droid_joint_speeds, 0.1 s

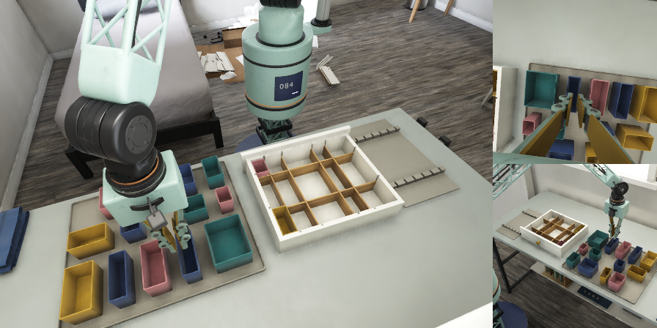R joints 39 50 86 1 44 -39, 718 -549 134, -1 1 -100, -1 -100 -1, 13. Torso joints 150. Camera 1055 -462 713, -64 18 -75, 32 95 -5

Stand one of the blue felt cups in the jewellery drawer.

[0.23, 0.22, -0.53, 0.00, 0.31, -0.23, 0.93, 0.000]
